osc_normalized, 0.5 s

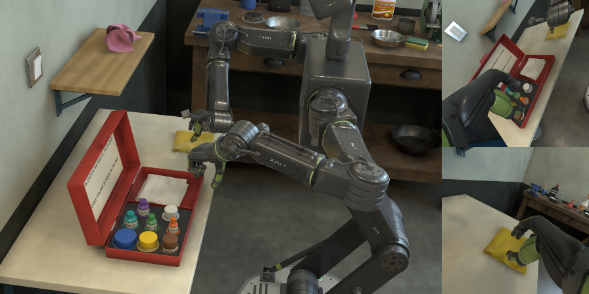R 437 -119 907, 38 -25 -89, 10 -94 31, 36, tips 14 22 124, 24 72 125, 7 73 125, -10 40 66, -22 39 59. L 339 338 1053, 8 -6 -100, -78 62 -9, 39, tips 15 -20 125, 23 -74 125, 6 -74 125, -10 -40 66, -22 -40 59. Base. Camera 210 1626 1965, 6 -84 -53, -99 -10 5

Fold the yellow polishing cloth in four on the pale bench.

[0.004, -0.094, 0.064, 0.096, 0.013, 0.002, 0.25, 0.000, 0.000, 0.000, 0.000, 0.000, 0.000, 0.000, 0.000, 0.000, 0.000, 0.000, 0.000, 0.000, 0.000, 0.000, 0.001, -0.002, 0.000, 0.000, 0.000, 0.000, 0.18, 0.000, 0.000, 0.000, 0.000, 0.000, 0.000, 0.000, 0.000, 0.000, 0.000, 0.000, 0.000, 0.000, 0.000, 0.000, 0.000, 0.000, 0.000]
